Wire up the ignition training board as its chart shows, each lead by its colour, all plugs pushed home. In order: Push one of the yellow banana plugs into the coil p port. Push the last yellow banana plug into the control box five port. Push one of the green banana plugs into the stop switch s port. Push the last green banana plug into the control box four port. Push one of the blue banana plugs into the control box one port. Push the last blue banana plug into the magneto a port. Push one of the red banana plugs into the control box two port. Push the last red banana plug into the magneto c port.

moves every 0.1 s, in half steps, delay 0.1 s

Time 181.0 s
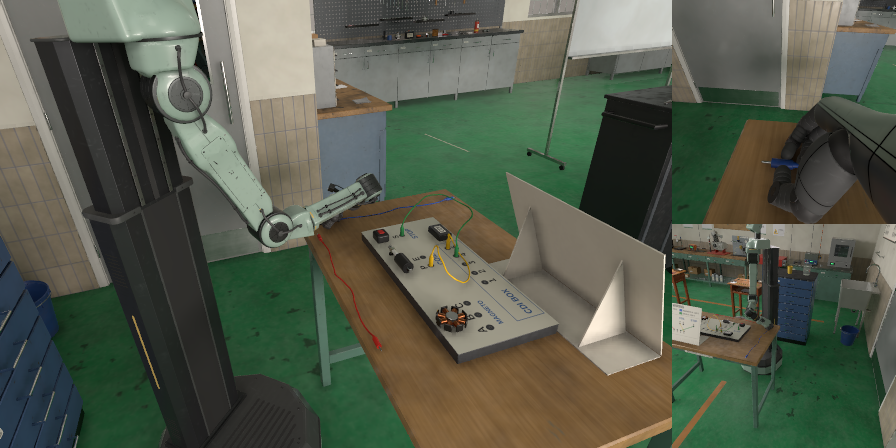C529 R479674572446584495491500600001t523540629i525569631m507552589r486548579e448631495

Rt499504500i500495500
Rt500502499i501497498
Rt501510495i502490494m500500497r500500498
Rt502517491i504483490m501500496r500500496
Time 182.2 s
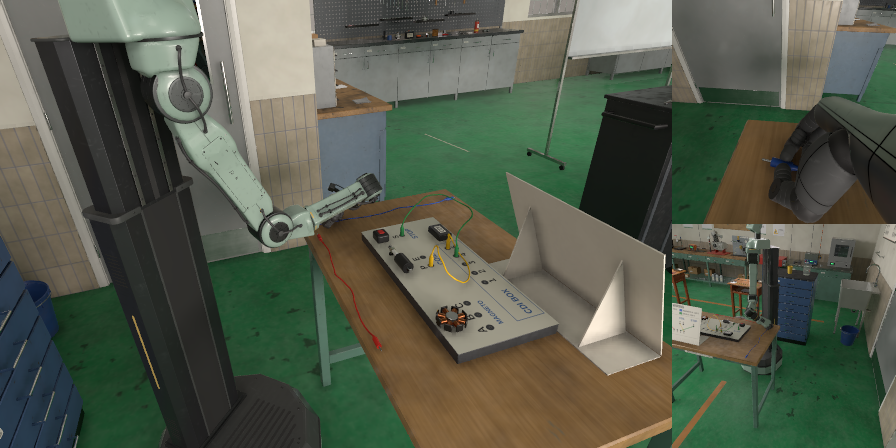C529 R479673572446584495491500600000t523542629i525566631m508552579r486550571e448631495

R500468500t501513493i503487492m500500497r500501497
R500462500t500509496i502491495m500501497r500501497
R500462500r500501498
R500474500t500509495m500502499r500501499
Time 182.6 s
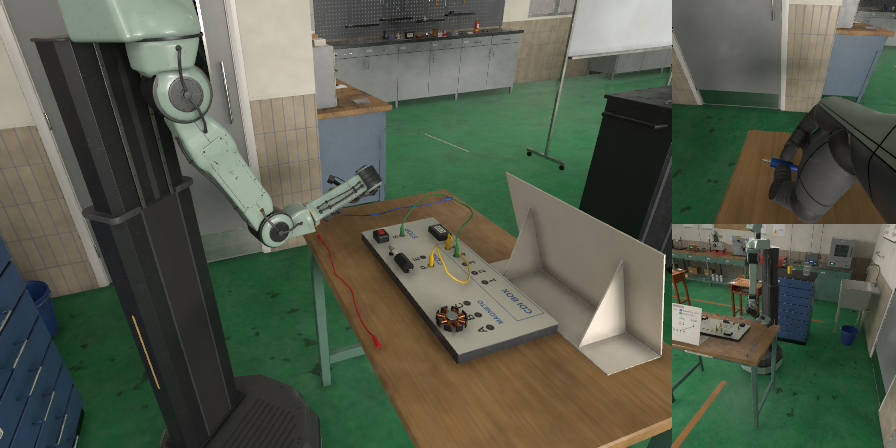C529 R479665572446584495491500600000t523542629i525566631m508553575r486551567e448631495

Rm500501500r500501500
hold
hold
hold
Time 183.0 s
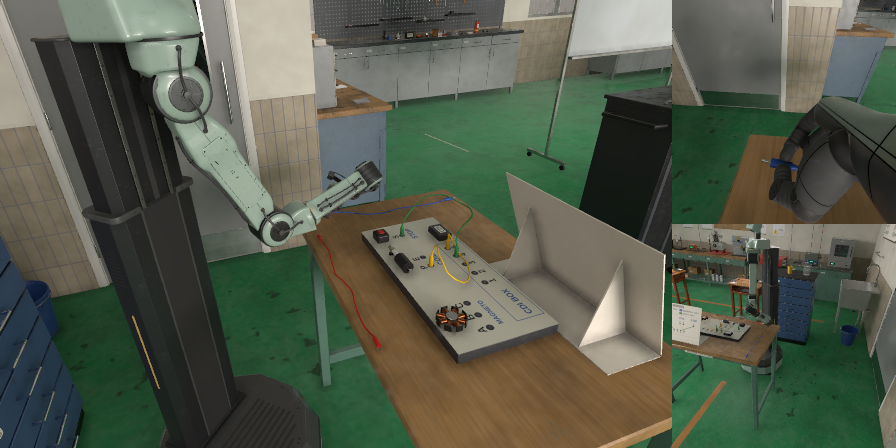C529 R479664572446584495491500600000t523542629i525566631m508554575r486552567e449631495

R474494489503502497500
R446486478504504493500
R432478474505506490500t501510495i502490494
R428472473509506487500t501512494i502488493
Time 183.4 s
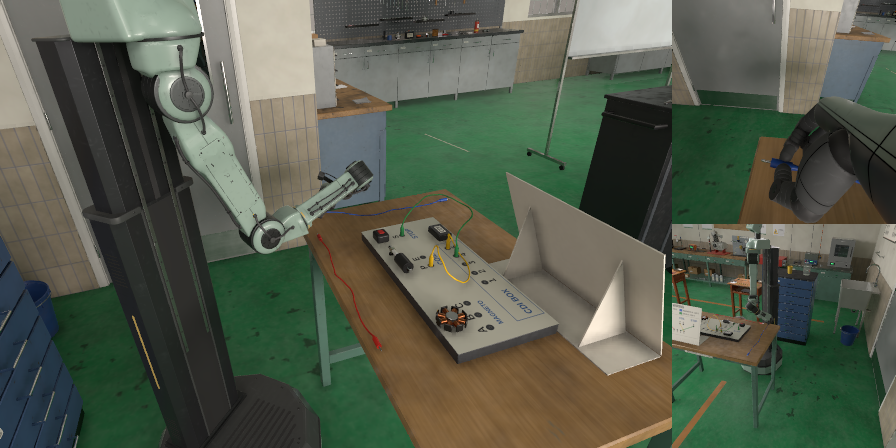C529 R470661569450587499494497600000t523542629i525566631m508554575r486552567e438635489

R425468472511506486500t501515492i502486491
R423462473508506485500t502517491i502484490
R421456471508508485500t502518490i503482488
R419452466509508483500t503519489
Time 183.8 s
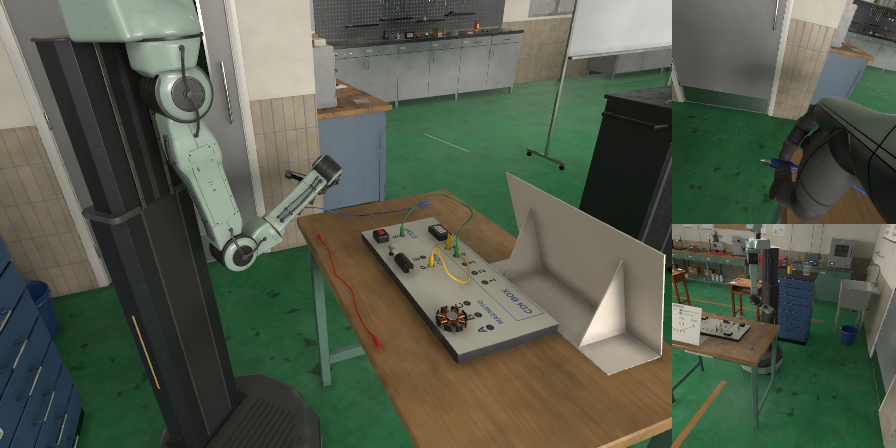C529 R454653563462592508499491600000t523542629i525566631m508554575r486552567e421639476

R421448459507508481500
R462456449507508481500t502519489
R519472438507508481500
R563486438506508479500
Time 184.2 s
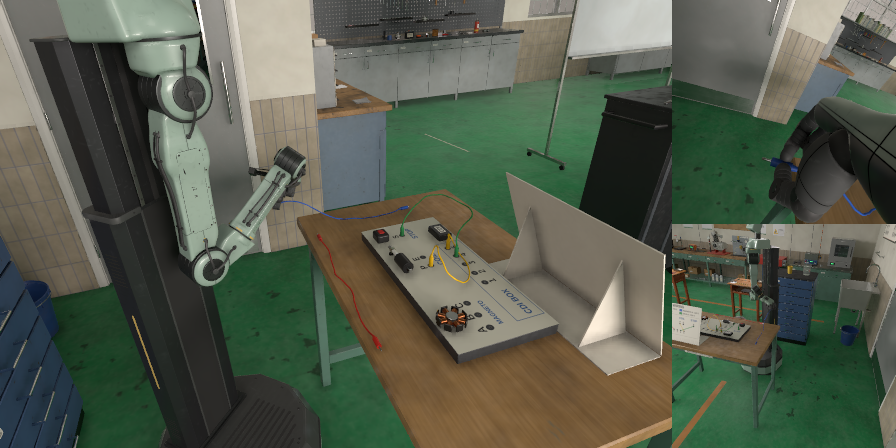C529 R447644552478596516504484599000t523543629i525566631m508554575r486552567e408639465

R585498442504508478500
R591504442501508477500
R593504441501508475500
R594502443501508475500
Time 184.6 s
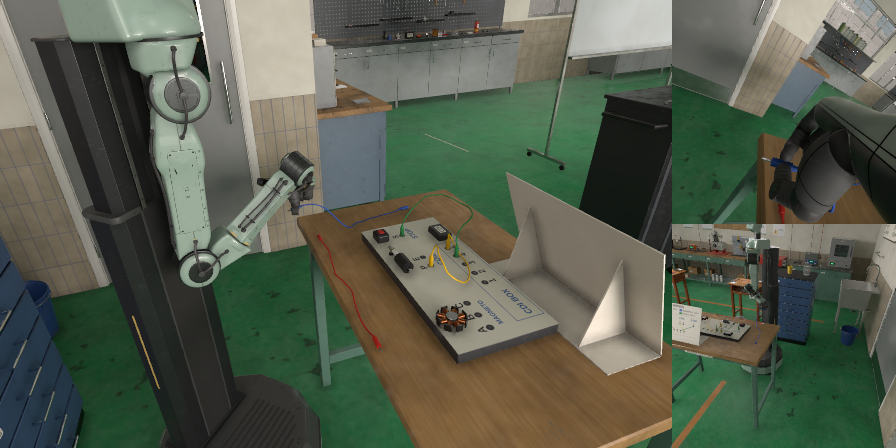C529 R467643539497598521507480598000t523542629i525566632m508554575r486552567e405639466

R596504445499510475500
R596506443496510474500
R594504443496510474500
R594504443495510474500
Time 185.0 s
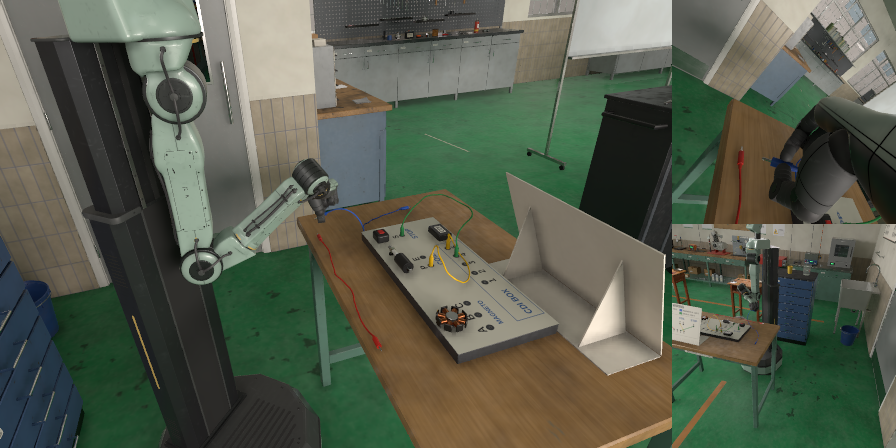C529 R488644526516597521510478597000t523542629i525566632m508554575r486552567e409640470

R596504443495510474500
R596504445494510473500
R594504445492510473500
R594504443490510474500
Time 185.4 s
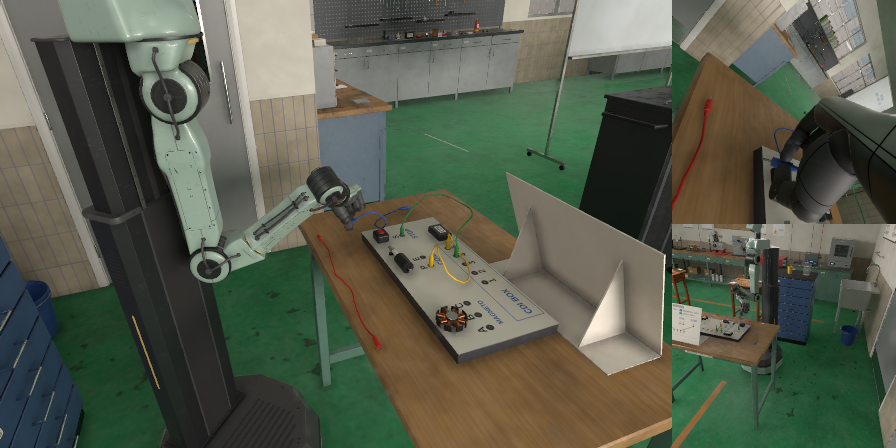C529 R509644514536592515513479597000t523542629i525566632m508554575r486552567e416640471

R596504443490510474500
R596504445491512476500
R596506445491512476500
R594508445488510474500
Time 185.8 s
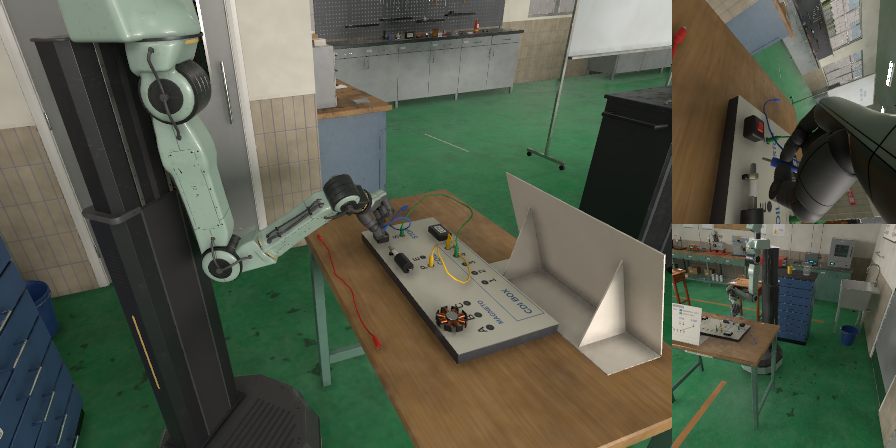C529 R531645501553585506517482597000t523542629i525566632m508554575r486552567e424639470

R594506445486512475500
R596506445486512475500
R596508445486512475500
R596510445485512477500
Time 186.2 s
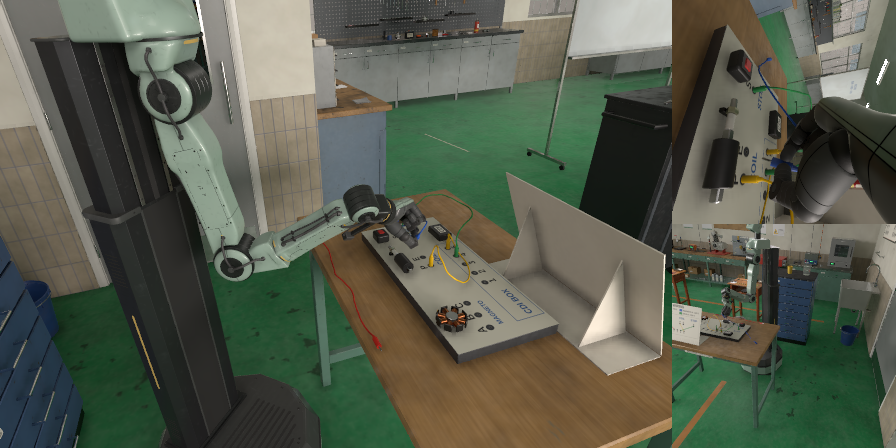C529 R552646489567574493522488597000t523542629i525566632m508554575r486552567e432638469

R594512445483512478500
R595514447483512478500
R595516449483512478500t502520489i504481487
R590524453484510480500
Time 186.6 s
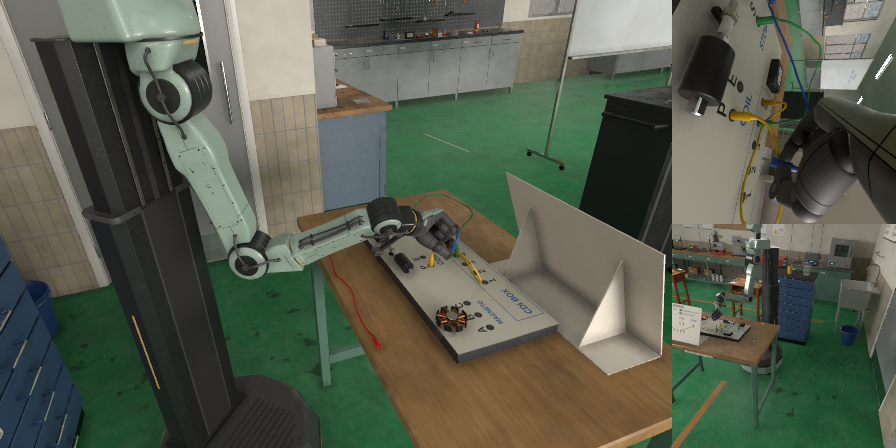C529 R574648477577561479529496595000t523542629i525566632m508554575r486552567e442636468

R581532457487508485500
R566536468491506490500
R548538480
R528528488
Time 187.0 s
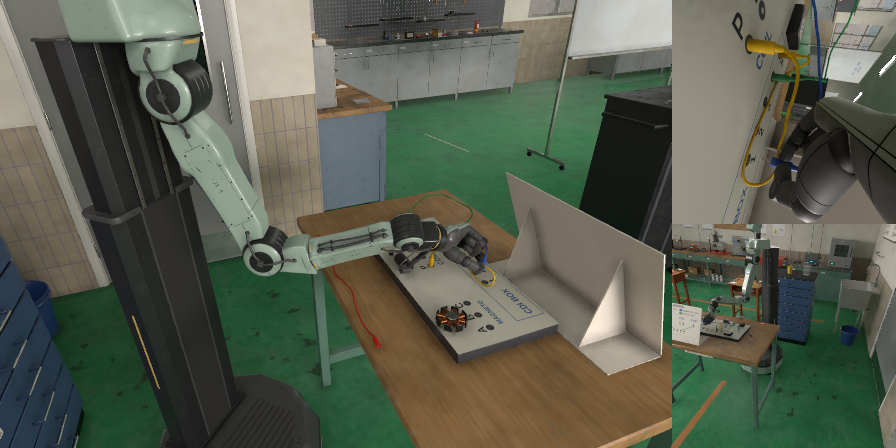C529 R588656470580553472533500594000t523543629i525566632m508554575r486552567e451633466

hold
Rt501517491i503482489
Rt501513493i503486492m500500499r500501499
Rt500510495i502489494
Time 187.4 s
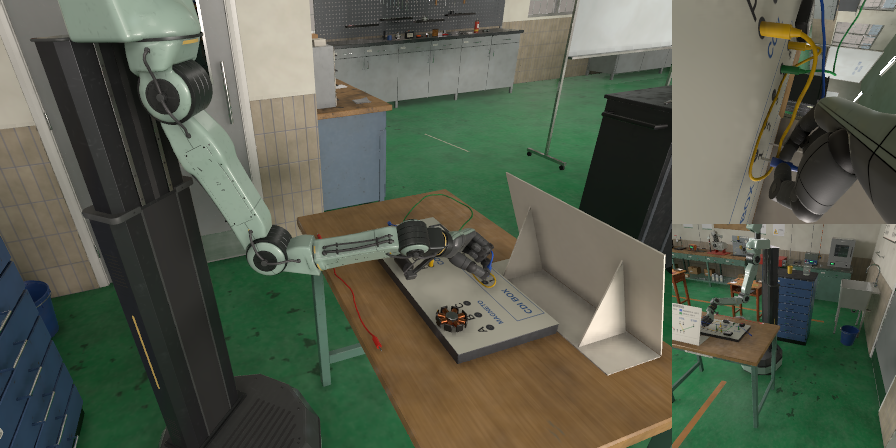C529 R590657469580553472533500594000t523543629i524566632m508554575r486552567e452633466

hold
Rm500500501r500499500
R502502499501500502500r500499501
R504504499505500509500
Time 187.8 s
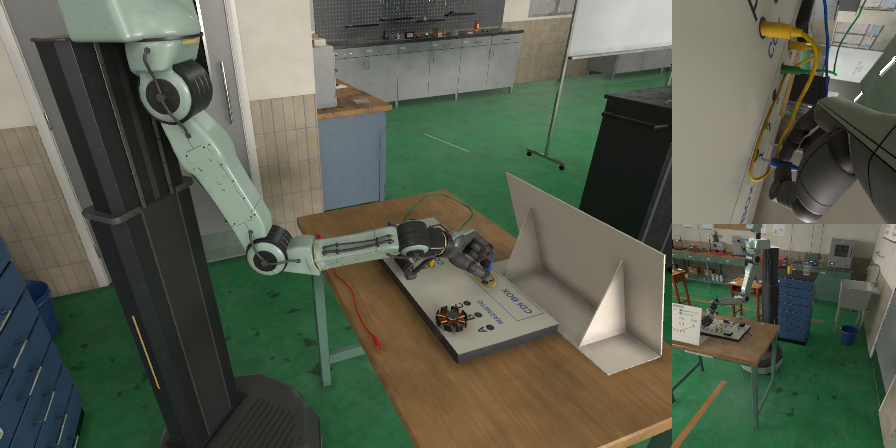C529 R590657469580554472533500594000t523542629i526566632m508554575r486552567e452633466

R504508501506500515500
R502510501503500512500
R500510500
R498508501
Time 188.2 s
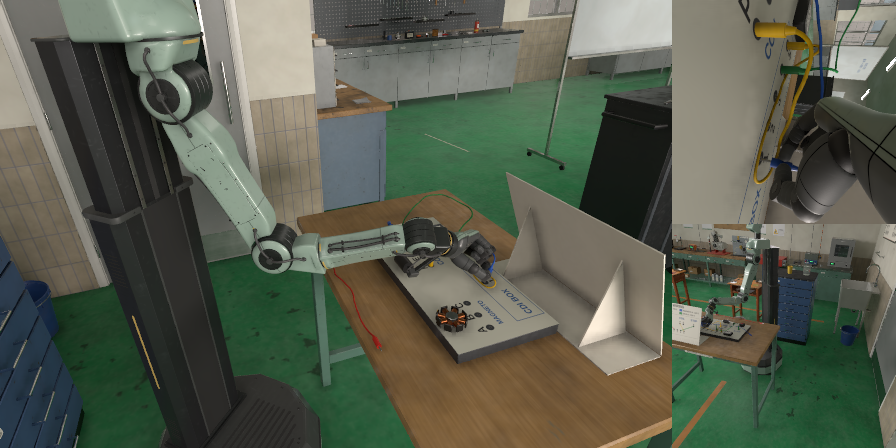C529 R590660469575560474533500594000t522542629i526566632m508554575r486552567e455631465

R496504499
R489504499t502512494i501488493
R487504500t502514493i501486491
R493506498t502515492i501484490
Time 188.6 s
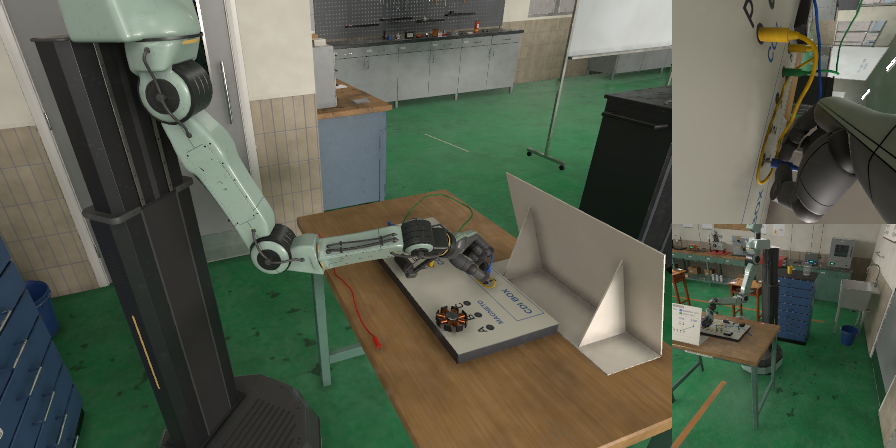C529 R589660470576560474533500594000t522543629i527566632m508554575r486552567e454632466

R498508499t503517491i501482488
Rt503519490i501480487
Rt504520489i503479486
hold
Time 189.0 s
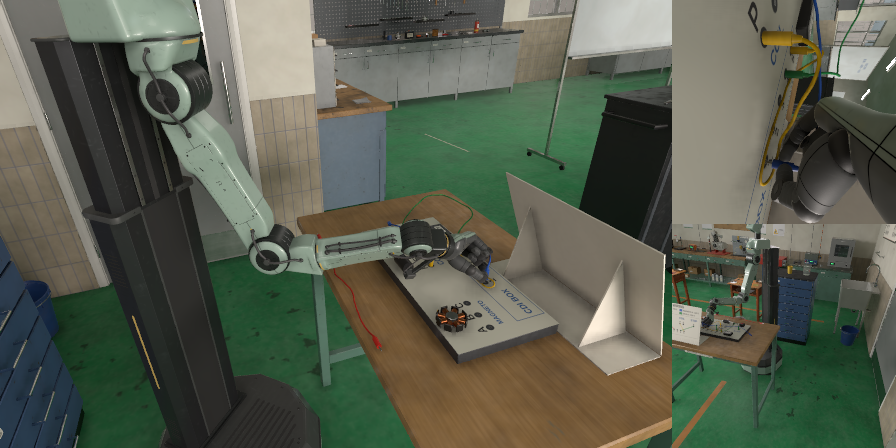C529 R588660470575560474533500594000t521543629i525566633m508554575r486552567e453632466

Rt504521488i504479485
hold
Rt504519490i504480487
R501506498t505521489i505478485
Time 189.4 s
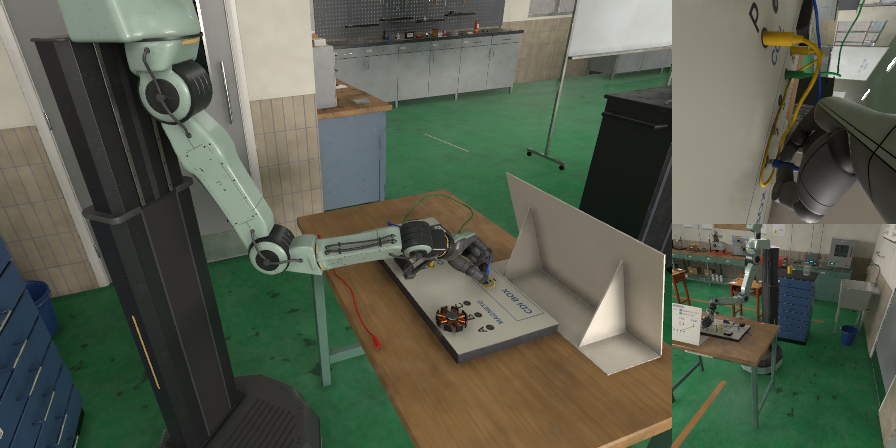C529 R588661469575560474533500594000t520543629i524566633m508554575r486552567e453632466

R501512498
R499516496
R499516498
hold
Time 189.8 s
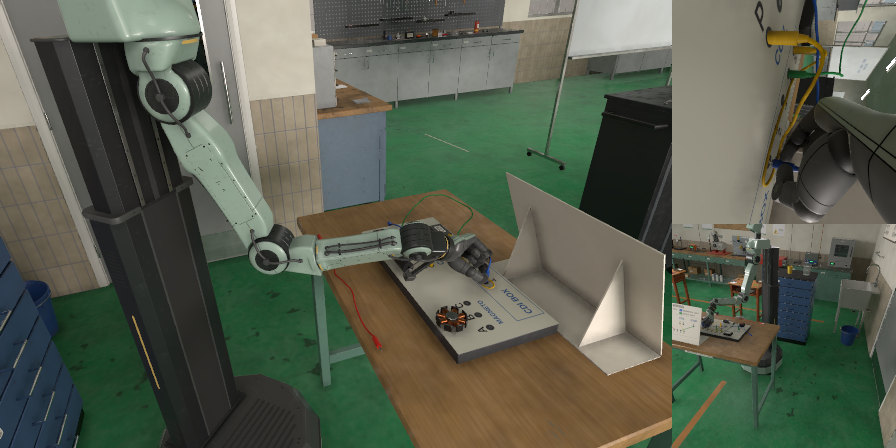C529 R588662469576560474533500594000t520543629i524567633m508554575r486552567e453632466

hold
R501512498
hold
R501506498t504516491i504483488m500499503r500499502
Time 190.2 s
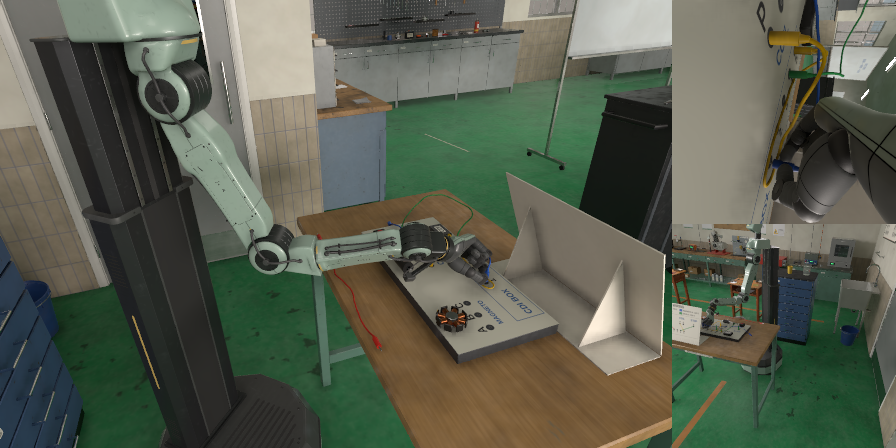C529 R588662469576560474533500594000t520543629i524567633m508554575r486552567e453632466

R501500498t503506496i502495494m500499507r500499506
R503494497501500502500t502499499i500504497m500499512r500497511
R503488495501500504500t502497500i500506498m500499507r500498510
R503484497501500504500m500500507r500499508
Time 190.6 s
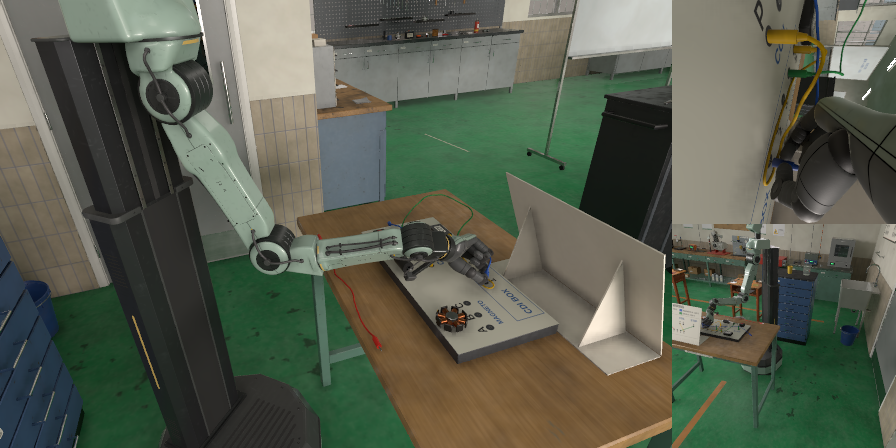C529 R589661469574561474533500594000t522543628i525570630m508553586r486549577e454632465

R503484497501500504500i499504499m500500504r500500503
R503486497501500504500t500499500i499502499m499500505
R503486497501500504500
R502490499501500504500
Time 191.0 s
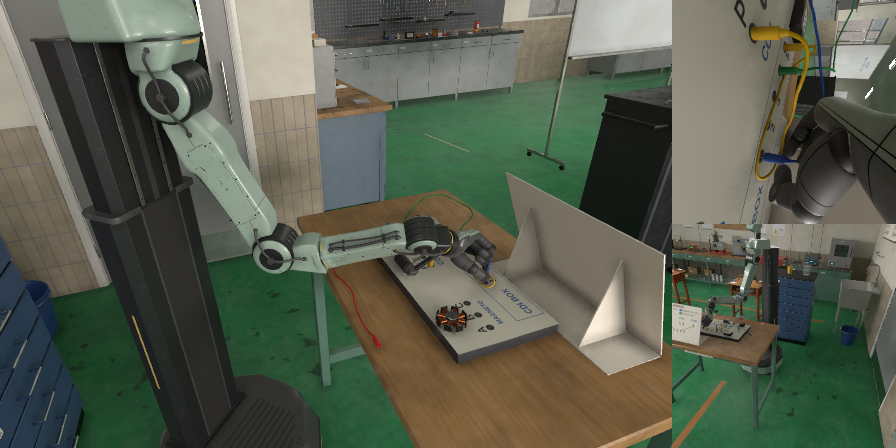C529 R589658468573564475533500594003t522540629i524574630m508552590r486549580e457631465

Ri500499501
Ri500498501
Rt500502500i500500501m500501500
Rt500505500i500497500m500500499
Ri501495500
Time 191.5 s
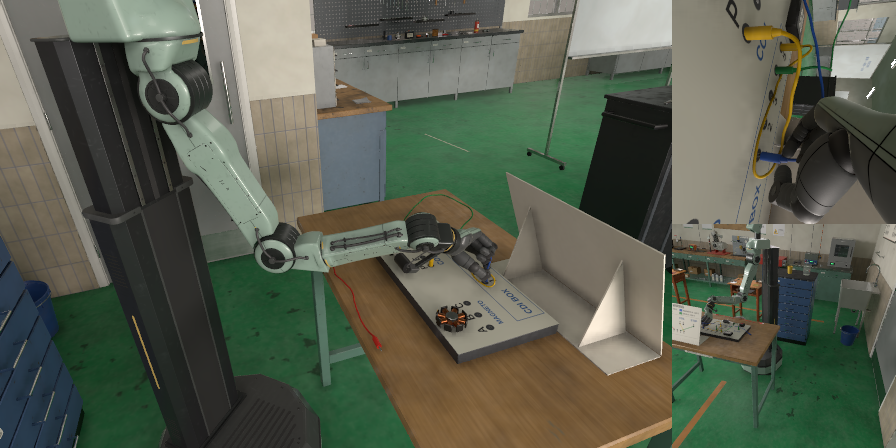C529 R589657468572564475533500594002t522541629i524573631m507552591r486549580e457630465

Rt500504500
Rt500503500i500499500
Rt500503500
Rt500503500
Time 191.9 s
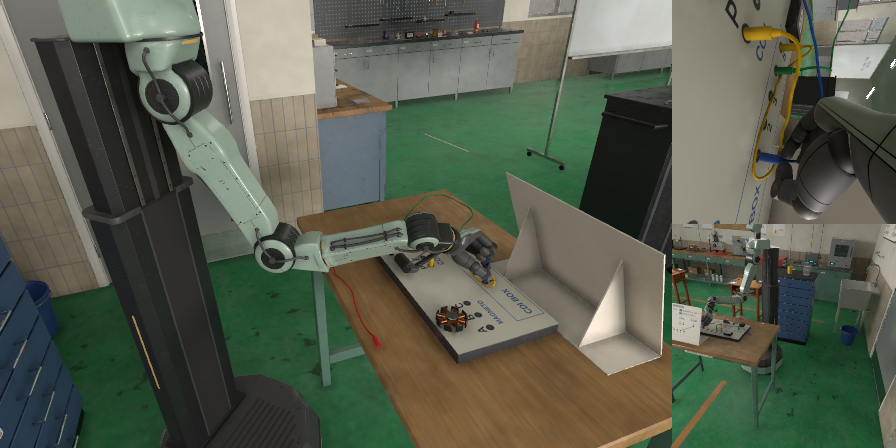C529 R589657468572564475533500594000t522546629i524570631m507552590r486549580e457630465

Rt500504500
Rt500504500
Rt501502498i501496498r500500499
R500502500t501509494i502488494m501500497r500500497
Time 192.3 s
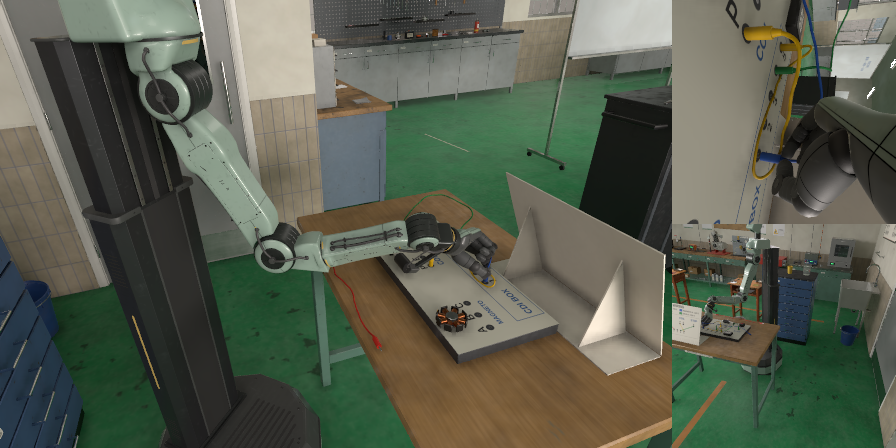C529 R589657468572564475533500594000t522549630i524571631m507552590r486549580e457630465

R500508500t503516490i504482490m501500496r500500496
R499512498t503518489i504481489
R499518496i504481489m500500496r500500497
R499524498m500500496r500500497
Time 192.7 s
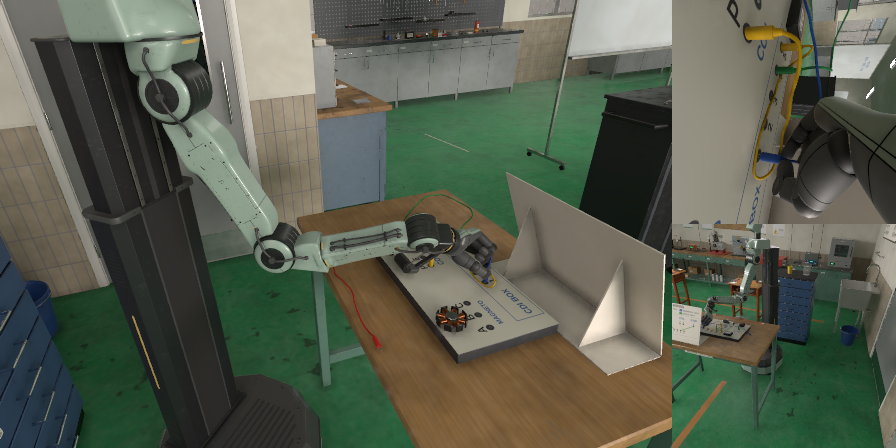C529 R589658468573564475533500594000t521548629i524570631m508552586r486549576e457630465

R499528498t504518489m500500496r500500497
R498528499m500500496r500501497
R498526499m500500496r500501497
hold
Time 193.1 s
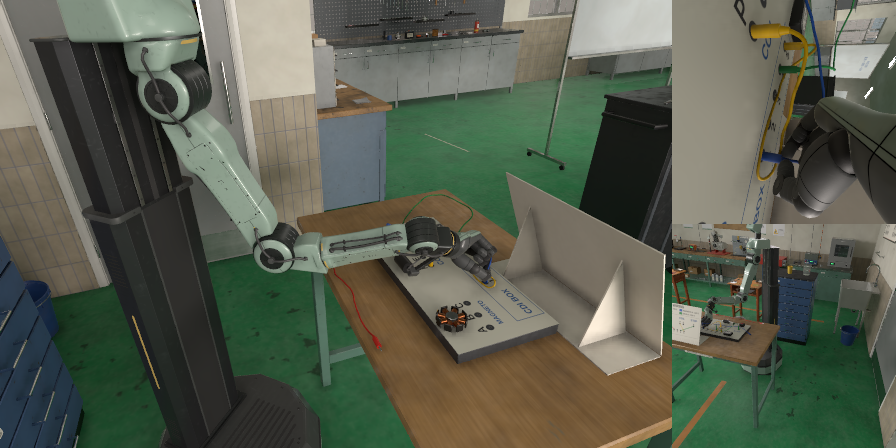C529 R589659468573564475533499594000t521549629i524570631m508552581r486549573e457630465

Rm500500497r500501497
hold
R498524499m500501498r500501497
R499514498499500502500
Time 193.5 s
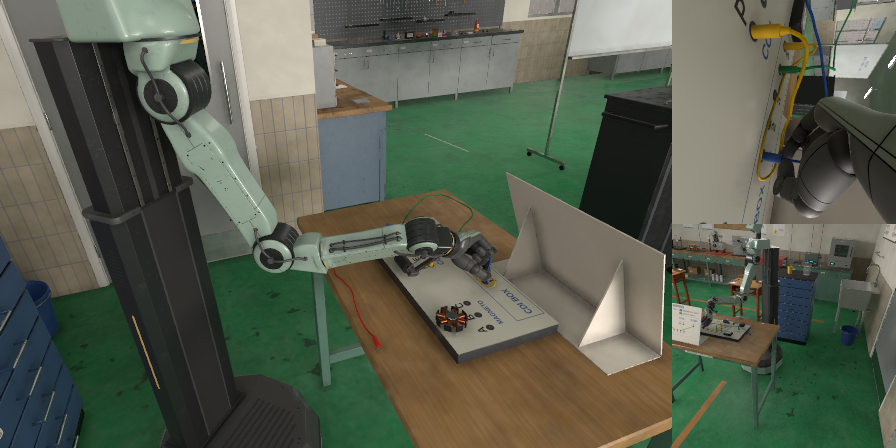C529 R589659468573564475533499594000t521549629i524570631m508552577r486551569e457630465

R500504500500500500500m500501499r500501498
R502502499t503512492i503486492m500500502r500500501
Rt502499497i501497496m500500507r500499506
Rt501488501i499506499m500498510r500497511
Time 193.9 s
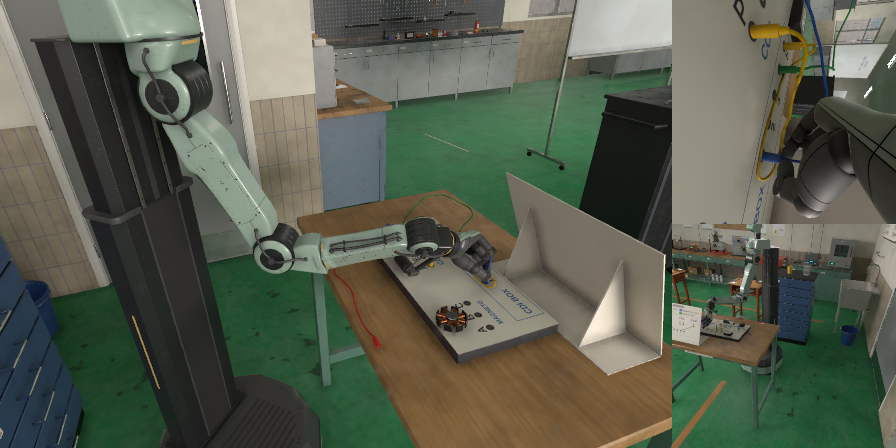C529 R590659468573564475533499594000t522548628i525570631m508553579r486551569e457631465

Rt501486502i499508500m500499510r500498510
Rt500487501i499509501m499500509
Rt500495500i499504501m499502507
R500498500
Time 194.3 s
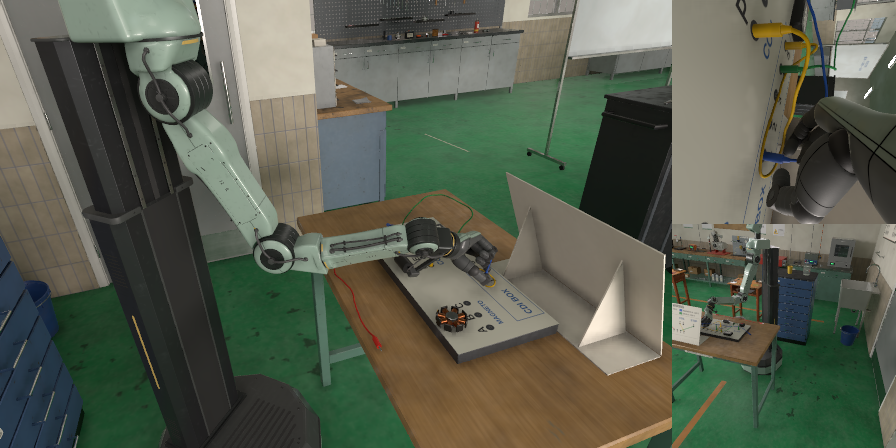C529 R590659468573564475533499594012t522534629i523578630m508552591r486549579e457631465

R498496501t500501500i500499500
R483482507
R464466513m500501500
R443446519500502500500m500500499
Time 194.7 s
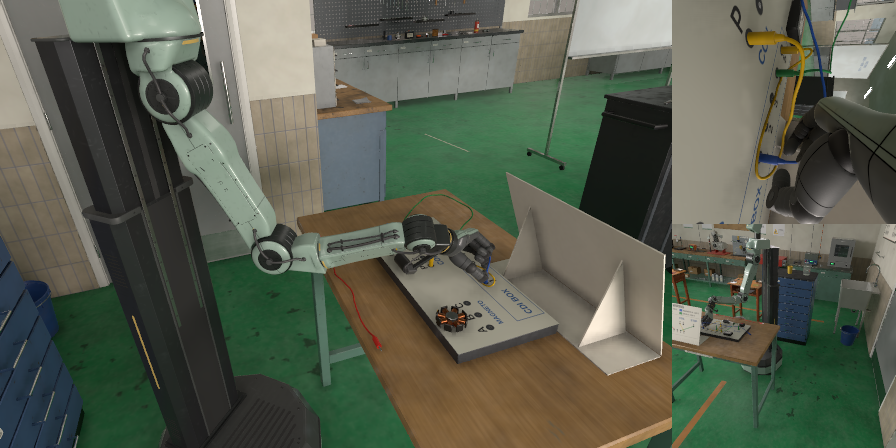C529 R586655469573564475533499594011t522535629i523578631m507553592r486549579e453632465

R427432528504504499500t500499500i500501500
R425434549515514495500m500499498
R433442570529524493500
R441456590536526496500
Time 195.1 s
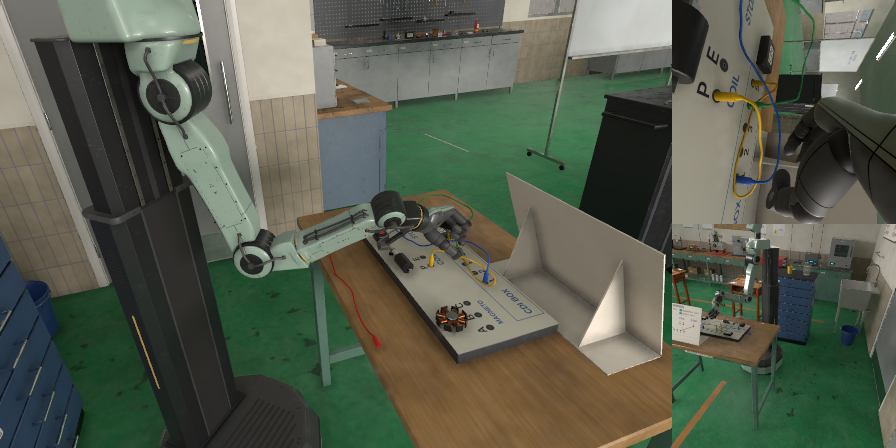C529 R570641480572564475543487590012t522534629i523579631m508552590r486549579e439637469

R449470603537520499500
R453482608539516505500
R454488607540512509500
R454492607539510513500
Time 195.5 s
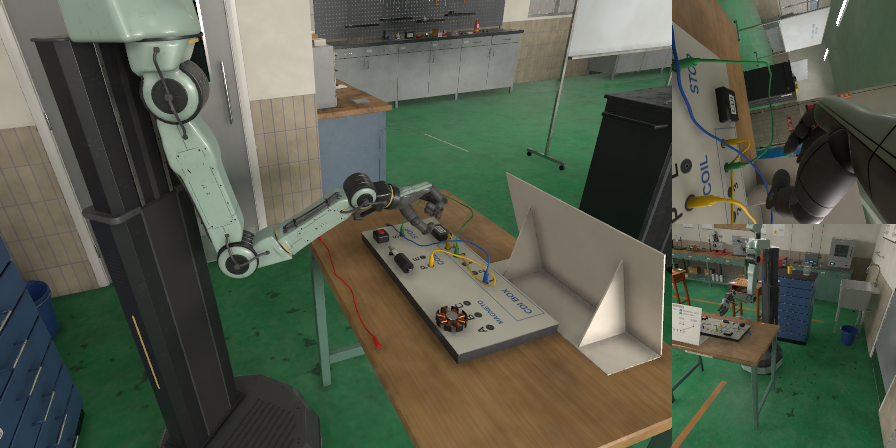C529 R558636504567573486555464575012t522534629i523579631m508552590r486549579e429639473

R454496607539510518500
R454500607536510523500
R454506607533510528500
R456514607531512533500
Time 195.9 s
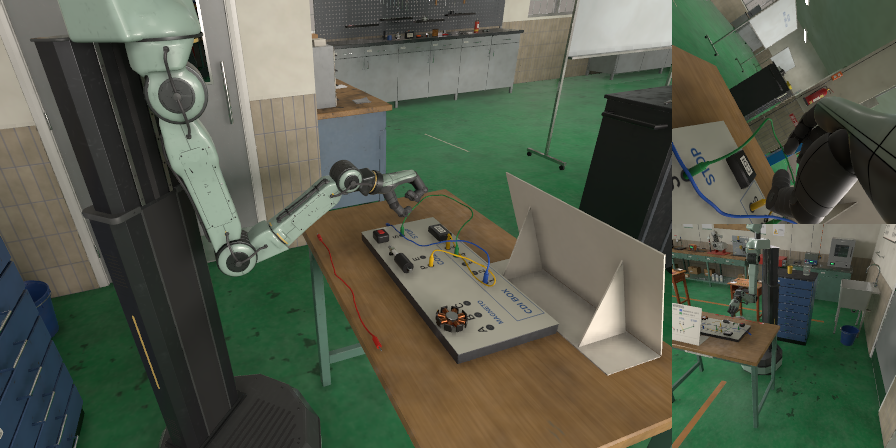C529 R547637528553585502568456558012t522534629i523579631m508552590r486549579e428639476

R460524606526516538500
R464542598521520542500
R470554588514526546500
R479564569507530546500
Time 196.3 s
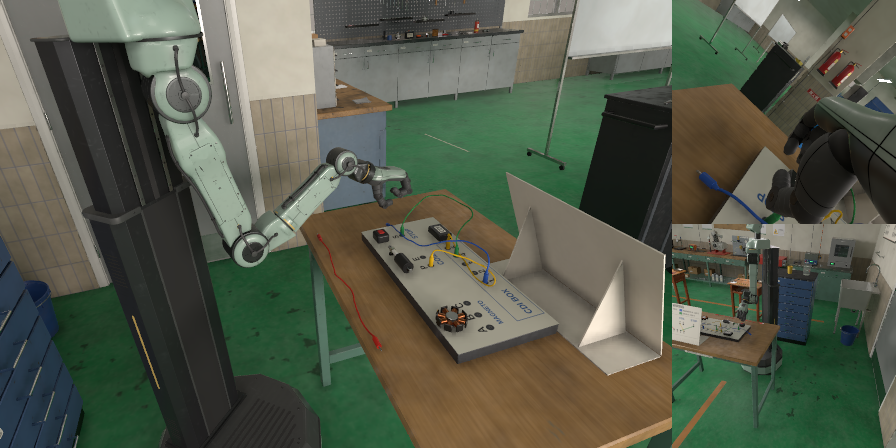C529 R538646551525596509588474539012t522534629i523579631m508552590r486549579e436637485

R486566550501532539500
R492562529498524528500
R497550511498512515500
R500530500500506506500
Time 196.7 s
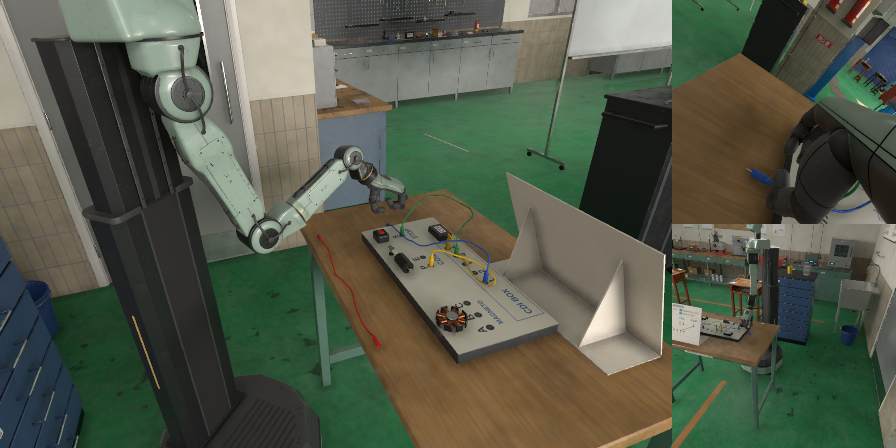C529 R535660558504600506597494522012t522534629i523579631m508552590r486549579e441634492

hold
hold
hold
R497522503498512492500
R493540506498524486500
